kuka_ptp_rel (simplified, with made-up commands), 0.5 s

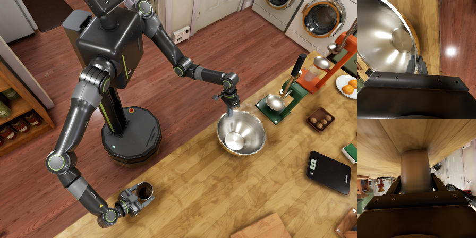R joints -10 67 67 -43 76 76, 396 -538 919, 45 75 -48, -86 52 0, 74. L joints 56 -11 60 8 -92 60, 687 -25 972, 28 -26 -92, -56 74 -38, 8. Torso joints 753. Camera 540 -701 1984, -9 48 -87, 95 29 6

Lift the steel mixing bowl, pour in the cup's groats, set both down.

R: PTP_REL {A1 -4.03, A2 5.96, A3 5.21, A4 6.46, A5 -2.90, A6 1.12}
R: GRIP(64.9)
L: PTP_REL {A1 2.40, A2 0.60, A3 2.92, A4 1.28, A5 -4.63, A6 1.42}
L: GRIP(0.0)
